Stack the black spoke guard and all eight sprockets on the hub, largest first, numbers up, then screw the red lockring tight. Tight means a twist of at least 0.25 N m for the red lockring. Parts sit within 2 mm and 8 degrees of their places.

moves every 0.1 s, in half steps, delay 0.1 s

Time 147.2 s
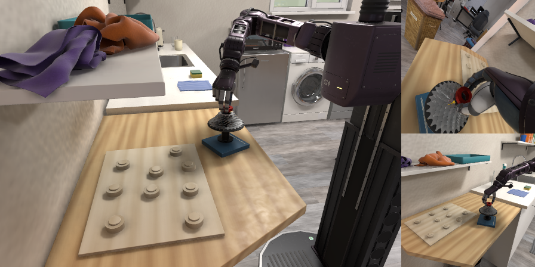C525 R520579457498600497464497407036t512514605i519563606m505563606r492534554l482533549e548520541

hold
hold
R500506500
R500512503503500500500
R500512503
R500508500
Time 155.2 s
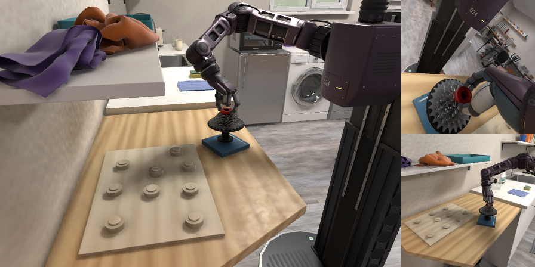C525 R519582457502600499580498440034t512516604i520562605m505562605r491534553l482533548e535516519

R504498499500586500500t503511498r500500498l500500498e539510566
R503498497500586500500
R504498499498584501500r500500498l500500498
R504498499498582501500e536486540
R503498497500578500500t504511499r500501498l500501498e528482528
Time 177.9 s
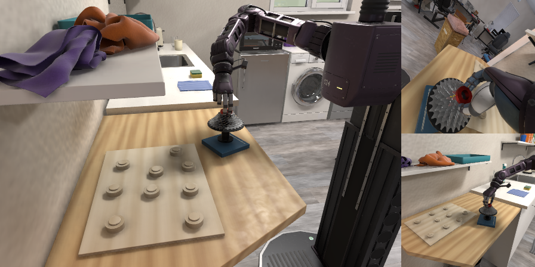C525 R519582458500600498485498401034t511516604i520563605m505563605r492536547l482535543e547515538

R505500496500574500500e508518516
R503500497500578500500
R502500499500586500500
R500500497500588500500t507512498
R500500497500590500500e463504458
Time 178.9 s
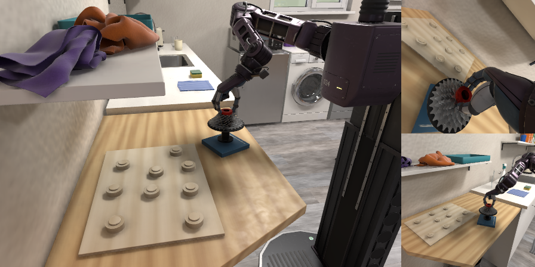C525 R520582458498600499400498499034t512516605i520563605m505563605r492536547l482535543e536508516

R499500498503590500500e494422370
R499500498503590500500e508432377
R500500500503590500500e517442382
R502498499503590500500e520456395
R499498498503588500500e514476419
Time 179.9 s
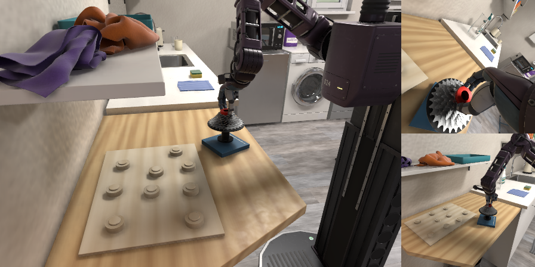C525 R519582457499600501468498595034t513515605i520562605m505562605r492536547l482535543e539490479

hold
hold
Rt502507499i499497500m500498500
R500500500500496500500t500501500i500499500m500499500
R500500500501476502500t500498500i500502500m500502500
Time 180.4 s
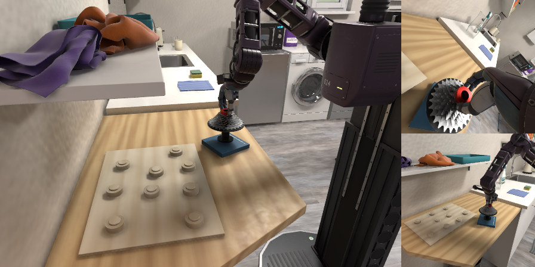C525 R519582457499600502468498595035t513515605i520563605m505562605r492536547l482535543e539490479

R502500499501450502500t500496500i500504500m500504500
R502500499500422500500t500493500i500507500m500507500r500500501l500500501
R502500499500400500500t499494499i500504500m500507500l500499503e501492558
R503500500500390500500r500498505l501498504
R503500500500388500500t499500499m500501500r500499503l500499503e495514605
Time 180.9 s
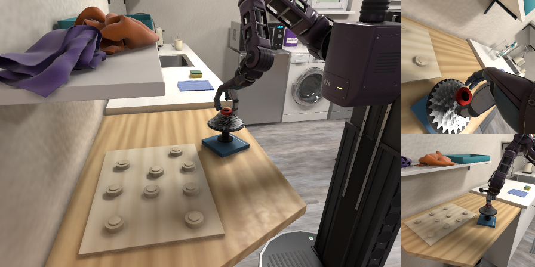C525 R519582457498600501416498553049t513508604i520569605m505570605r492535549l482534546e540488489

R504498499500388500500m500499500r500498504l500500502e494540637
R503500497500386500500t500502500r500498503l500500501e499572669
R502500499498388501500r500499503l500500501e516592676
R500500500498388501500l500500501e532598662
R501500502500388500500r500501502l501499502e543578628
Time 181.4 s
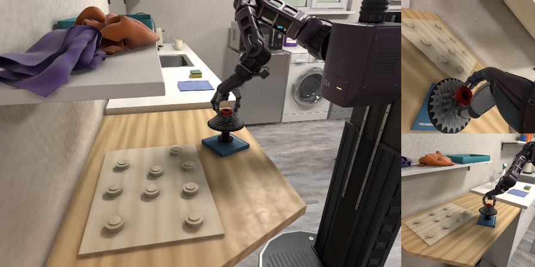C525 R520582457499600499408498460047t512510604i520569605m505569605r492533554l482534548e542504526

R500500500500392500500
R499498498497412500500l500500501
R499498496497436500500e513464494
R499498498499450498500e504466483
R497498500500454500500e499488493
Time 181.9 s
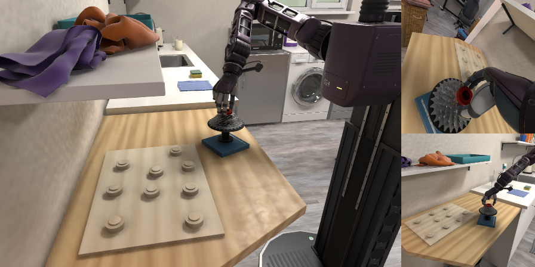C525 R520582458500600499456499410047t512510604i520569605m505569605r492534556l482533550e548503532

R496498498498452501500e497536518
R500500497498440501500e491590536
R503502500500428500500e486604530
R501500502500416500500
R502500499500402500500
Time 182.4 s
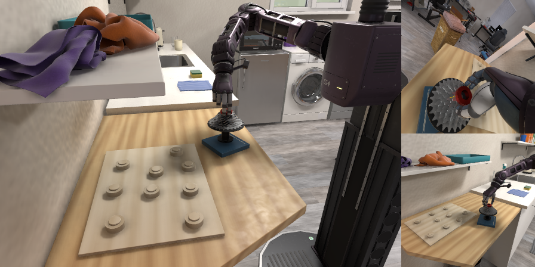C525 R519582458500600498508498400046t512510604i520569605m505569605r492534556l482533550e545519537

R503498495500392500500
R503500495500386500500e449516428
R502500496500394500500
R500500497500412500500e463492430
R502500499500438500500e476484445
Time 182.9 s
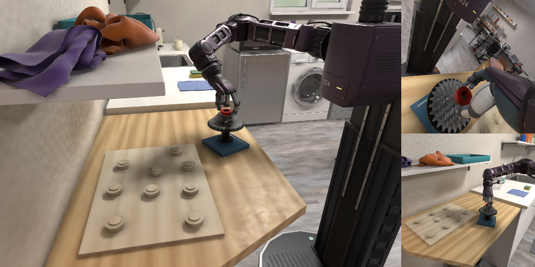C525 R519582457503600498582497443046t512510604i520569605m505569605r492534556l482533550e534524521

R502498499501466502500
hold
hold
hold
R502500499t500504500i500496500m500496500
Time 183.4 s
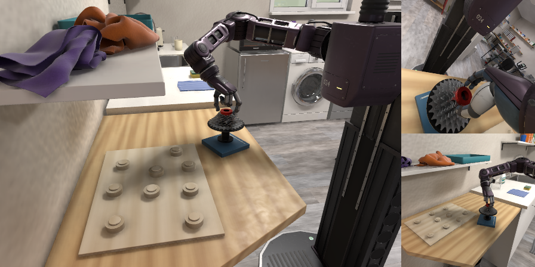C525 R519582458502600499590497456046t512510604i520569605m505569605r492534556l482533550e533522517

Rt500505500i500495500m500490500
Rt500505500i500495500m500495500
Rt500504500i500495500m500495500
Rt500504500i500495500m500500499
R502500499500504500500t500499500i499500500m500499499
R502500499500520500500t500504500i499499500m500497499r500500499
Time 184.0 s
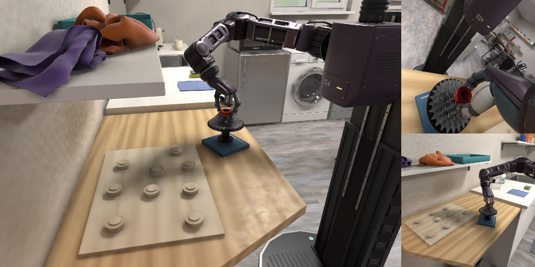C525 R519582457502600499590498456036t513515604i520562605m505563605r492534556l482533550e533522517

R502500499500538500500t501509499i499496499m500494499r500500497l500500498
R502500499501560502500t501510499i500495499l501500498e524488545
R502500499500576500500t502511498i500494499m500493499
R502500499500586500500r500500498l501500498
R502500499500588500500r500500498e540480555
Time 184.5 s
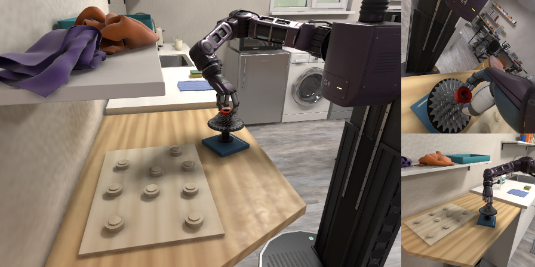C525 R519582457501600499561498421034t512516604i520562605m505563605r492534553l483533548e539520528

R502500499500588500500r500500498l500500498e542484554
R503500500500586500500t504511498r499500498l500500498e538488546
R501500502500584500500e533492537
R500502500500582500500r500500498l500500498e525480521
R502502499500578500500e518488516
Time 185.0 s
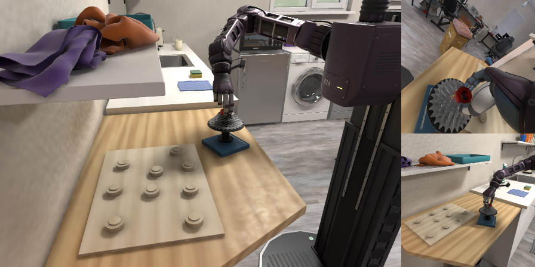C525 R519582458500600498492498400034t512516604i521562605m506563606r492533550l482533545e547516538

R504502499500574500500e512510518
R503502500500576500500t503509499r500501499l500501499
R502502499500582500500
R502502499500586500500
R502502499500588500500
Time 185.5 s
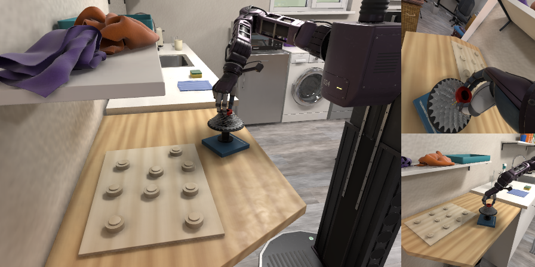C525 R519582458499600498432498427034t512516604i521562605m505563606r492534548l482534543e547519539

R502502499501588502500r499501499l500501499e458496449
R500502497501588502500e452470423
R500502497503588500500e453442402
R502502499503588500500e461424387
R502502499503590500500e474410371
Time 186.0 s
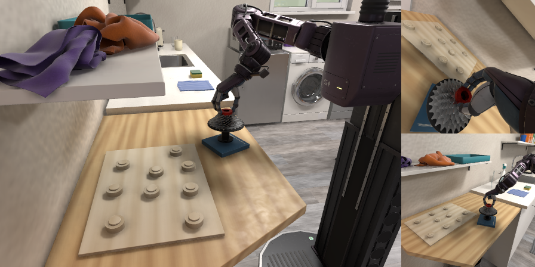C525 R519582457499600499400498492034t512515604i521562605m505562606r491535547l482535542e536510520

R502502499503590500500e489414370
R502502499503590500500e503424371
R503502500503590500500e514432375
R502500499503590500500t505511498r500501500e520448385
R502500499503590500500e518466402
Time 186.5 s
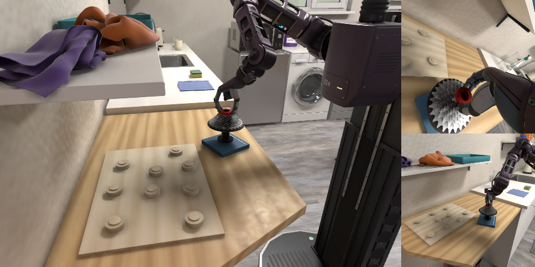C525 R519582458498600500422499563034t512515604i521562605m506562605r491535547l482535542e537492490

R502500499503582500500
R502500499502566499500e506496451
R502500499502546499500e508494462
hold
hold
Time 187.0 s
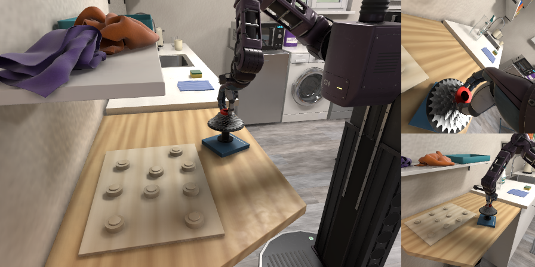C525 R519582458499600502468498595034t512516604i521562605m505562606r491536547l482535542e540490478

hold
Rt503506499i499497499m500496499
R502500499500496500500t500501500i500499500m500499500
R502500499500476500500t500498500i500502500m500502500
R502500499500452500500t500496500i500504500m500505500
R502500499501420502500t500495500i500507500m500507500r500500501l500500501
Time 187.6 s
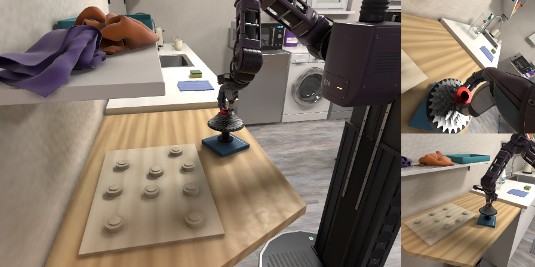C525 R519582458499600502459498591037t512514604i521563605m505563605r491536547l482535542e540489480

R502500499500398500500t500495500i500505500m500507500l500499503e503490557
R503500500500388500500t500498500i499503500r500498505l501498505e499500584
R503500500498386501500m500501500r500499503l500499503e493520614
R502500499498384501500m500499500r500498504l501499504e493548648
R502500499499384498500r500498503e501578678
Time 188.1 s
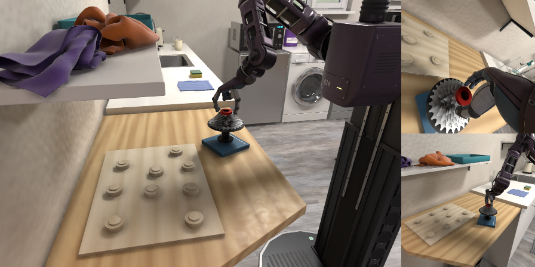C525 R519582457498600501403498525047t512509604i520569605m505570605r491535551l482534547e540492502

R500500500500384500500m500499500r500499503l501499502e518596679
R501498502498384501500l500500501e538598663
R501500502498388501500l500500501e545570618
R502500499497390500500r500501501
R500498497497412500500
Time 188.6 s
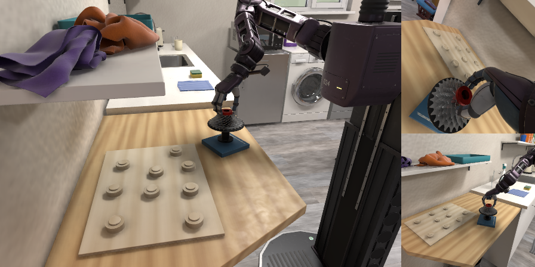C525 R520582458499600500426499433047t512509604i520569605m505570605r491533554l482533550e547508534

R499498496497436500500e509456485
R497498497500452500500e502470483
R496500498500456500500
R497500500498452501500e495554525
R499500498500438500500e489600540
